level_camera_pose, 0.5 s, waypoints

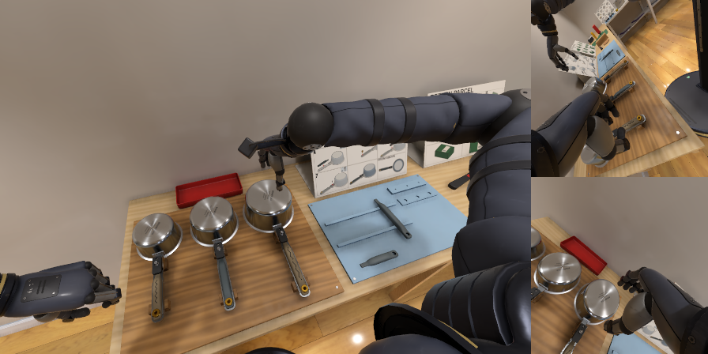R 16 392 393, 0 100 -1, -39 0 92, 72, tips 15 3 125, 21 90 125, 4 91 125, -13 90 122, -28 92 108. L -314 473 114, 4 100 7, -93 7 -35, 11, tips 18 -29 106, 18 -66 107, 6 -43 74, -10 -40 66, -22 -39 60. Base. Head -23 46. Camera 1434, 0 72 70, 100 0 0
R504598348500600499461500592072t500500500i500500500m500500500r500500500l500500500 L421618279504600507407507465011t500500500i500500500m500500500r500500500l500500500 B500500500 E500500

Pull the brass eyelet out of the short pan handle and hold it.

R503598348500600500461500592072i500501500l500501500 L421618278504600507407507465011r501499500l501500500 B500500459
